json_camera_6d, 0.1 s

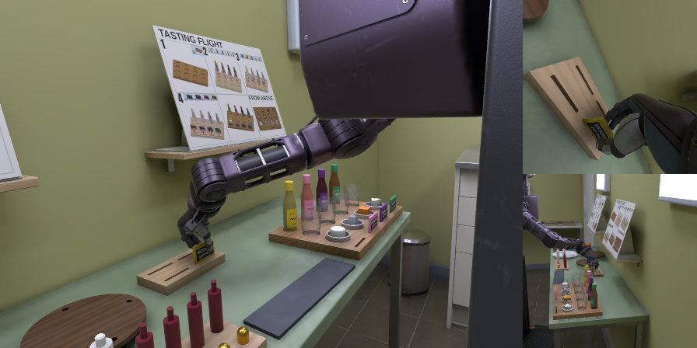R -128 157 728, 27 82 50, -83 -6 55, 23, tips 13 22 105, 20 57 106, 5 57 105, -8 34 56, -18 33 50. Base. Camera 1178, -4 -98 -18
{"arm": {"position": [-0.128, 0.157, 0.728], "rotation": [-0.486, 0.565, -0.667, -0.830, -0.060, 0.554], "gripper": 0.023, "thumb": [0.013, 0.022, 0.105], "index": [0.020, 0.057, 0.106], "middle": [0.005, 0.057, 0.105], "ring": [-0.008, 0.034, 0.056], "little": [-0.018, 0.033, 0.050]}, "base": [0.000, 0.000, 0.000]}

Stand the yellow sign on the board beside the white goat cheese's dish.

{"arm": {"position": [-0.128, 0.156, 0.728], "rotation": [-0.486, 0.565, -0.667, -0.830, -0.061, 0.554], "gripper": 0.012, "thumb": [0.013, 0.028, 0.105], "index": [0.020, 0.050, 0.106], "middle": [0.005, 0.052, 0.105], "ring": [-0.008, 0.034, 0.056], "little": [-0.018, 0.033, 0.049]}, "base": [0.000, 0.000, 0.000]}
